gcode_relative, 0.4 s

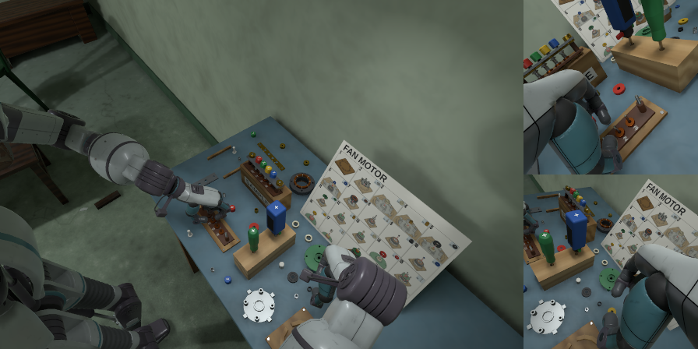R 535 -383 228, -30 7 -95, 76 62 -20, 15, tips 24 33 133, 26 83 135, 8 54 93. L 442 15 50, 0 -10 -99, -95 30 -4, 9, tips 24 -37 133, 26 -80 136, 9 -54 93. Base. Camera 286 -554 999, 32 53 -79, 84 -55 -2

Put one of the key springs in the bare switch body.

T1 G91 G1 X0.0 Y0.0 Z0.0 A0.0 B0.0 C0.0 S15.5
T2 G91 G1 X-42.1 Y-65.9 Z13.7 A2.9 B-0.4 C-4.3 S9.0
